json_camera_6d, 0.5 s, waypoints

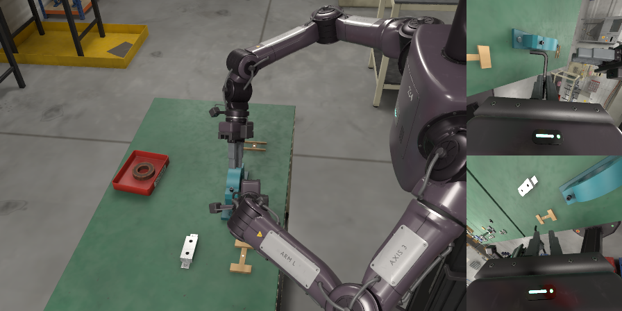R 6 24 1272, -3 99 14, 58 -9 81, 18. L 50 109 1224, 6 -10 99, 2 -99 -10, 6. Base. Camera 1076, -4 -75 -66
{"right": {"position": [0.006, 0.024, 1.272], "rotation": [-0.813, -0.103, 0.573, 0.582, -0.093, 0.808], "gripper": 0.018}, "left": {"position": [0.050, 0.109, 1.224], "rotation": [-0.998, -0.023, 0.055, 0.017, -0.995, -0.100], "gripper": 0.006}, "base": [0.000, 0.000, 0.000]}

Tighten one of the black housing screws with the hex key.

{"right": {"position": [0.006, 0.049, 1.245], "rotation": [-0.927, -0.061, 0.370, 0.375, -0.084, 0.923], "gripper": 0.018}, "left": {"position": [0.050, 0.108, 1.223], "rotation": [-0.998, -0.023, 0.055, 0.017, -0.995, -0.100], "gripper": 0.000}, "base": [0.000, 0.000, 0.000]}
